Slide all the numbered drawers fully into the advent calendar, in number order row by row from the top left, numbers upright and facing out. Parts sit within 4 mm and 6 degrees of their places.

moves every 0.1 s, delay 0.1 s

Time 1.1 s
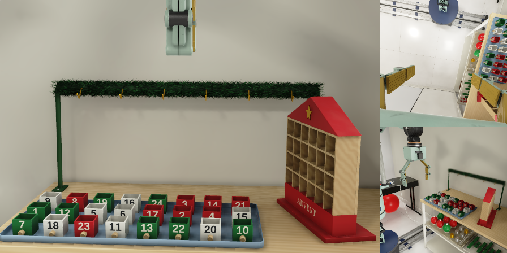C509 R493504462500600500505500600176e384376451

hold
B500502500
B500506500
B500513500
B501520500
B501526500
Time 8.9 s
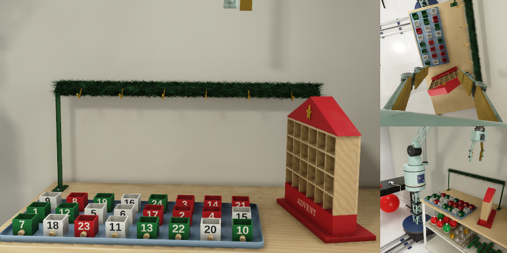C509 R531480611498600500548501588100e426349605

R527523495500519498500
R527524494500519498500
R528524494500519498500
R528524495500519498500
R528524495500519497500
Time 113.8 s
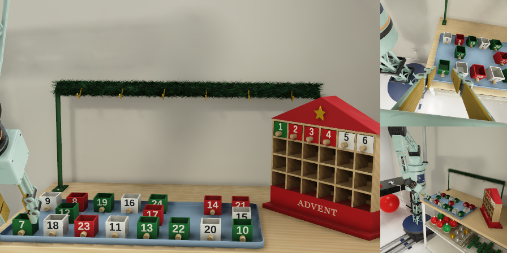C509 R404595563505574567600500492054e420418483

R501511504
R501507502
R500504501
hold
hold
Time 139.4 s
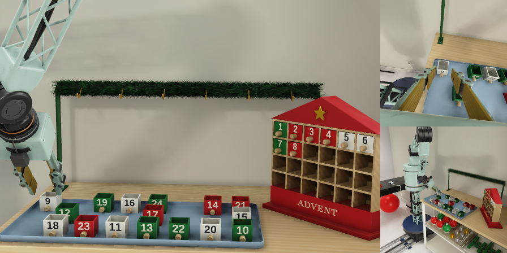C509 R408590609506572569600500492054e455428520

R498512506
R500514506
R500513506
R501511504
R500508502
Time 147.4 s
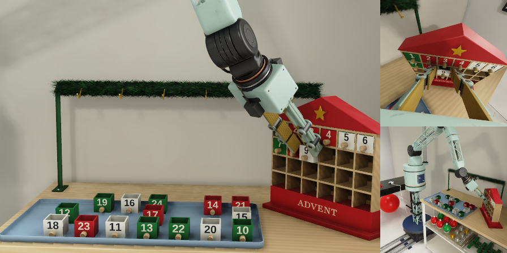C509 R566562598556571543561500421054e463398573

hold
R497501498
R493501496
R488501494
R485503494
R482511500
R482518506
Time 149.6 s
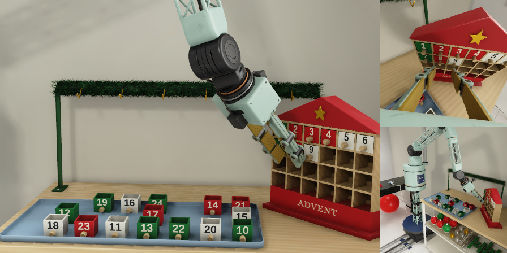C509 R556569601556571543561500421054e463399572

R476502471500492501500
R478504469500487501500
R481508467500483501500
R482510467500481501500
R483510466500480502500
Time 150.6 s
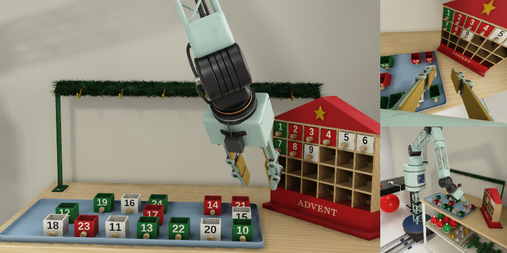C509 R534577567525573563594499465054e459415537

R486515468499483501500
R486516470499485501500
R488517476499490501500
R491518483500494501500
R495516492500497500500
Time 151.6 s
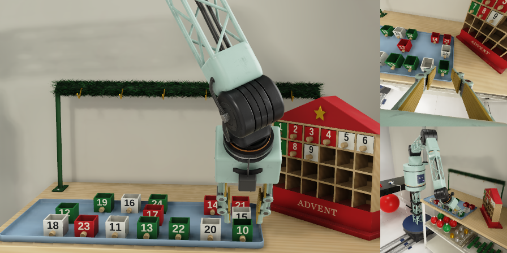C509 R526589550505574567600500492054e460431526

R500501502
R500503503
R501506505
R501509506
R500512506
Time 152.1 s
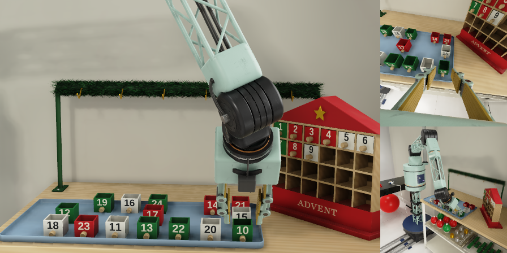C509 R526591552505574567600500492054e461433527

R500514506
R501513505
R500511505
R500507503
R500504502
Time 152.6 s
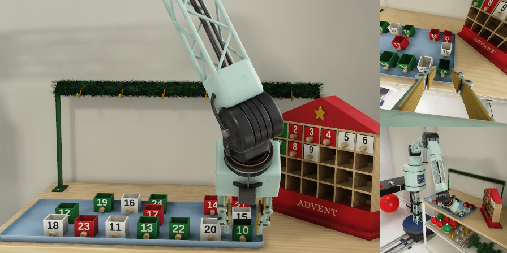C509 R526598555505574567600500492054e462438528

hold
hold
hold
R500501500500500500460
R500501500500500500460
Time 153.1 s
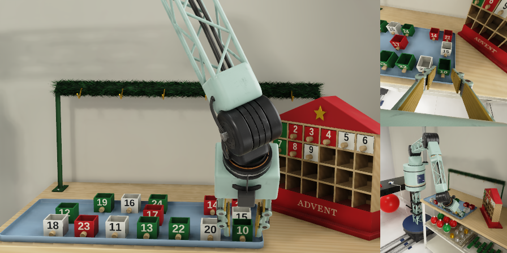C509 R526598555505574567600500492054e462438528

R500500500500500500460
R500499500500500500460
R500500500500500500460
R500500500500500500490
R500500500500500500490
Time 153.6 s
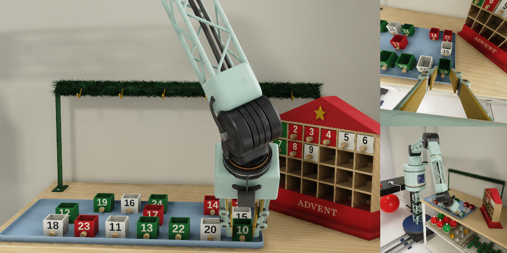C509 R526598555505574567600500492043e462438528

R500500500500500500490
hold
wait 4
R500493498
R500485497
R500474495
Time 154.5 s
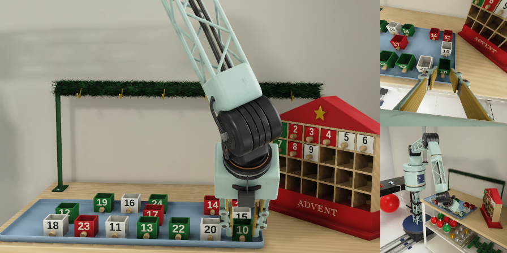C509 R526596554506574567600500492043e462435528

R501468494
R505464497500502501500
R509466503501505501500
R514472508502510500500
R517477511503513499500
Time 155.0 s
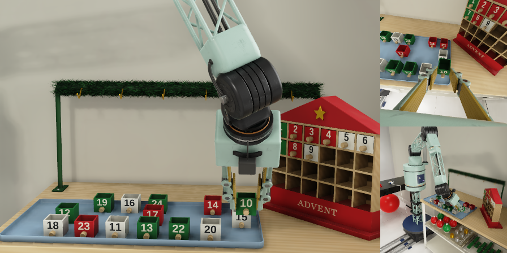C509 R529579554510574566599500485043e458420530

R519482514503516498500
R521484516503518498500
R522485518503518498500
R523486518503518498500
R523488519503518498500
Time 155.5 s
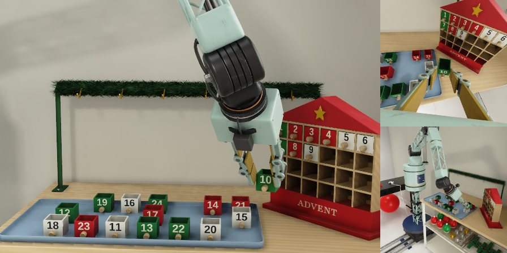C509 R540570562531571563590500456043e456409537

R523490519503519497500
R523490519502519498500
R522491519502518498500
R523493519502516498500
R523495518501514498500
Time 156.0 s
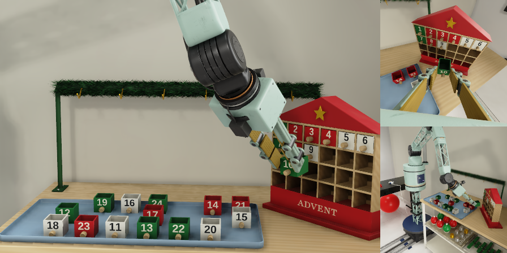C509 R553564572553567552570500429043e458403549

R522497518501509499500
R521499517500505499500
R516501512
R510502509
R504500504
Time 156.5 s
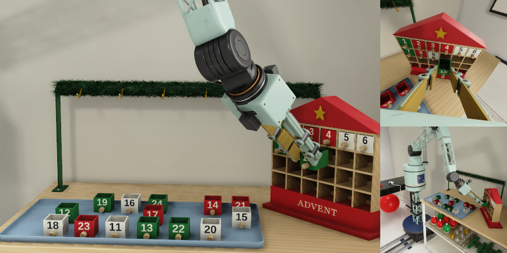C509 R563564580559566547562500421043e461403557

R502500501
hold
hold
R502500502
R505500504
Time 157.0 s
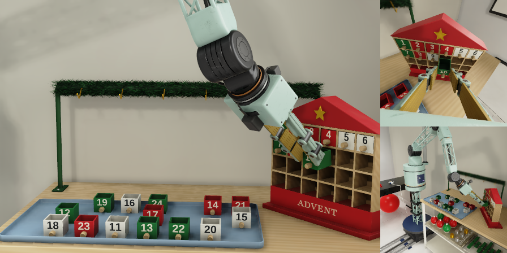C509 R564564581559566546562500421043e462404558

R506500505
R506500505
R504499504499501501500
R504500504498501502500
R506498505497500503500
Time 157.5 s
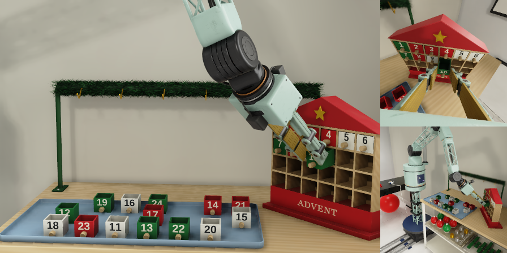C509 R567564584559567546561500421043e463404561

R509497507496500505500
R511497508496500505500
R511497509496500504500
R510498508497501502500
R507499506498501501500
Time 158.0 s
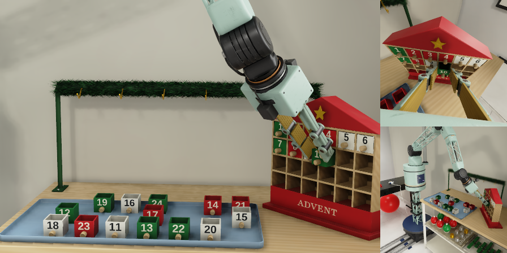C509 R572562587553573542562500421043e463402567

R504500503
hold
hold
hold
R500500500500500500511
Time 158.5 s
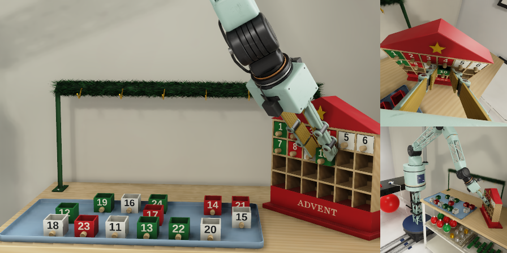C509 R574562588553574541561500421043e464402568

hold
hold
hold
hold
hold
R497500498
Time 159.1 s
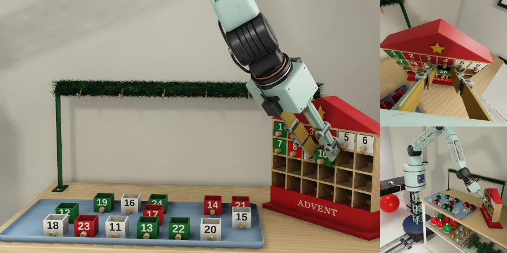C509 R574562588553574541561500421054e464402568

R493500495
R488501493
R485503495
R482510500
R481516506
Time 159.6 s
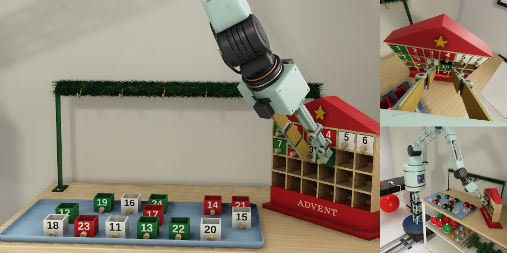C509 R567564587554574541561499421054e462400566

R485517509
R491513510
R498506509500499501500
R504501508
R508499507
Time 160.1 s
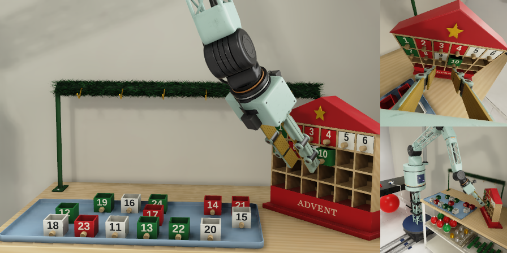C509 R564569591553574541561500421054e464403569

R508499506
R506500505
R504500503
hold
hold
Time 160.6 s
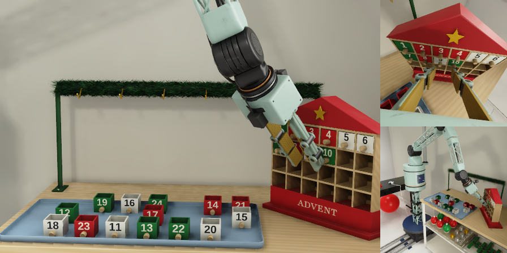C509 R567569593553575541562500421054e465404571

hold
R495499496
R488498491
R479497485
R471498481501499500500
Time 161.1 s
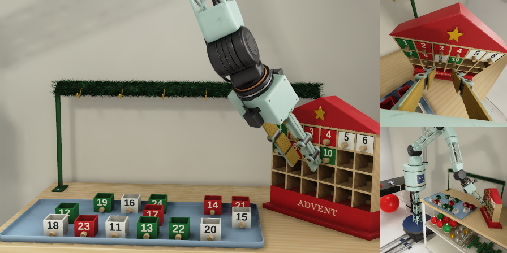C509 R562568590553574541561499421054e463401568

R462501480501496500500
R456503479500493501500
R452505480500490501500
R450507481501487501500
R449508483501486502500
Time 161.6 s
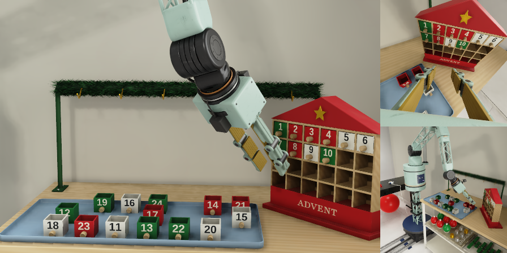C509 R538570579549574547571498429054e457397553

R450509484501485502500
R449509484501484502500
R449509483501484502500
R449509483501485502500
R449509484500485502500
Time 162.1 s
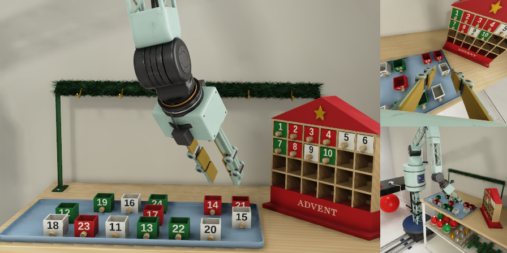C509 R511574571535574557586498449054e451398537

R449509484500484502500
R449508484501484503500
R449509483501484503500
R450509483500484502500
R450509484500485502500
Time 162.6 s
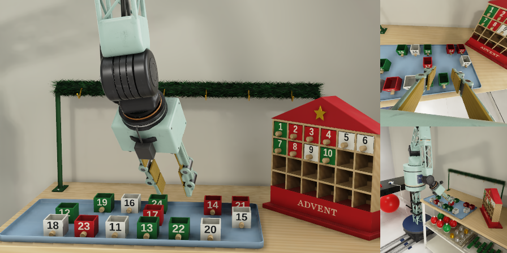C509 R483578562519574565597498474054e444401522

R450511484500486502500
R453513486500489502500
R458513488499491503500
R467513492499494503500
R476514496499496502500
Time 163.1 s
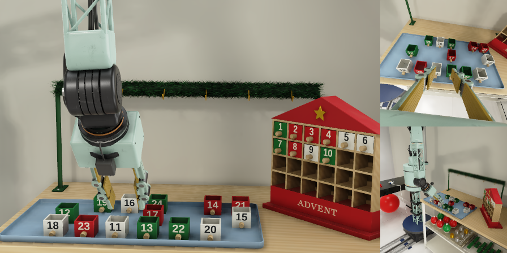C509 R460585556508574567599499490054e439406510

R485514499
R493511502
R498506502
R500502501
hold
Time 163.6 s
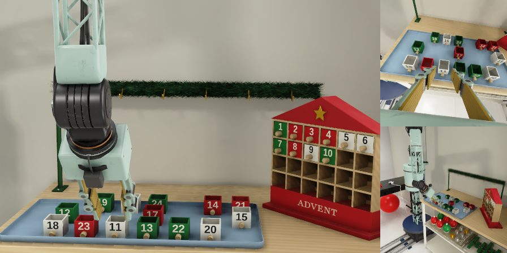C509 R456589556506574567600500492054e439409509

hold
R500505502
R500511505
R501518507
R501521508
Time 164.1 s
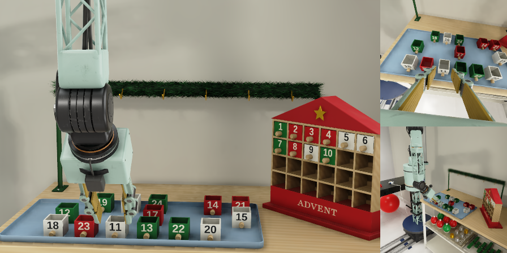C509 R456594558505574567600500492054e442413509

R500519507
R500514505
R500508503
R500505502
R500502501
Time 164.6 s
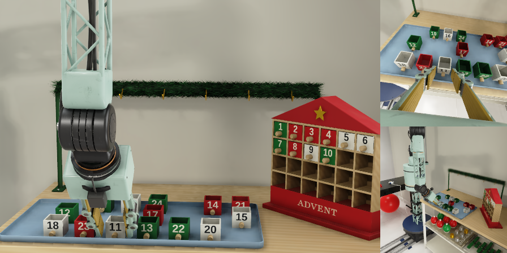C509 R456601560505574567600500492054e445420509

hold
hold
hold
R500500500500500500460
R500500500500500500460
R500500500500500500460
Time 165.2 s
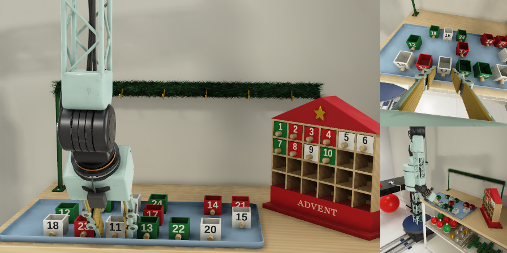C509 R456601560505575566600500492052e445420509

R500500500500500500460
R500500500500500500460
R500500500500500500490
R500500500500500500490
R500500500500500500490
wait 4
R500493499
R500485497
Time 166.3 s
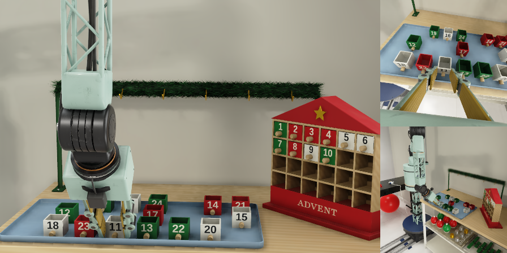C509 R456600560505574567600500492042e444419509

R500474494
R502467493
R510464494501500501500
R520467496502501501500
R535473499502504500500
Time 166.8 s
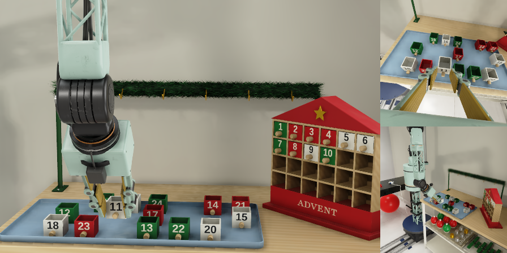C509 R459584557506575566600500491042e439403513

R547479501502507499500
R553486504503511499500
R555491505503514498500
R555492505503515496500
R555493505502515496500
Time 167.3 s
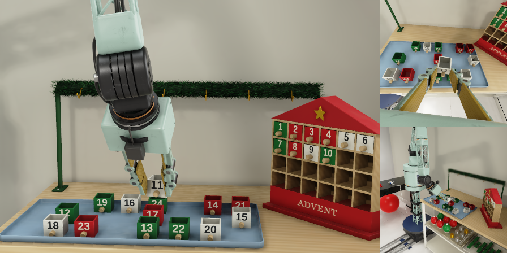C509 R485575558516573566597502475042e443400521

R555493505502516497500
R555493505502516497500
R555492504502516496500
R555493505502515496500
R555493505502515497500
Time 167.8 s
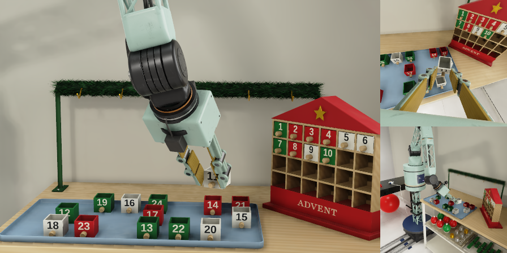C509 R514571560534570562587500451042e449402530

R555493505502516497500
R555493505501516497500
R555494506501516497500
R555494507501515497500
R554494508501514497500
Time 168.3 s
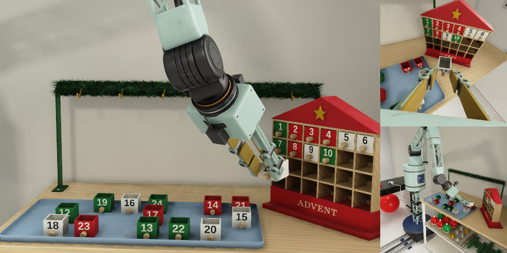C509 R544567563550568554572501431042e455404540

R551495509501511497500
R546497512500508497500
R537499513
R528501514500503498500
R519502511
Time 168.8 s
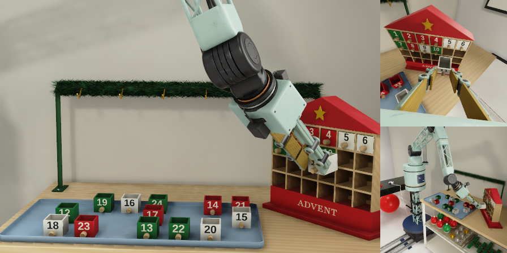C509 R568565568558566547563501422042e461409550

R512502508
R506501504
hold
R500501500
hold
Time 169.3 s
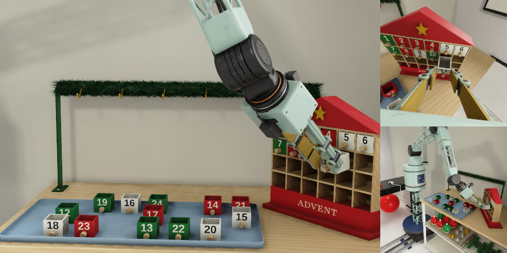C509 R572566571559566547562500421042e463410552

hold
R502500502
R505500504
R506500505
R506500505
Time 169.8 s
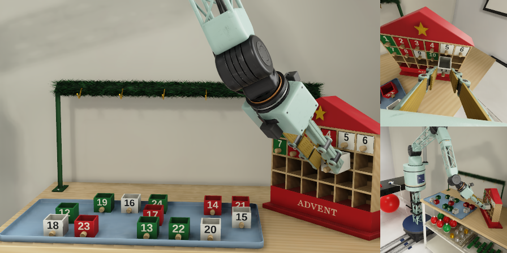C509 R574566572559566547562501421042e464411553

R505500504499500501500
R505500504498500502500
R506498505497500503500
R508497507496501504500
R511497509495501505500
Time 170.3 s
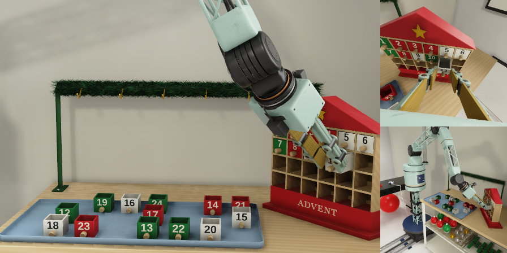C509 R577566575557569545562501421042e464410557

R511497509496500504500
R510498508497500503500
R508499506
hold
hold
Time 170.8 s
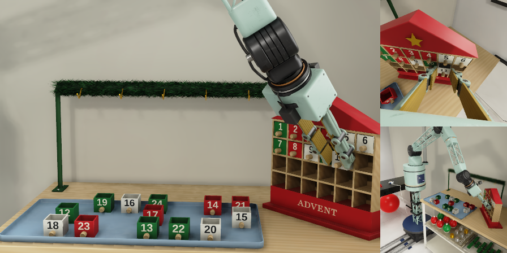C509 R582565579553574542562500421042e466410562

hold
R500500500500500500511
hold
hold
hold
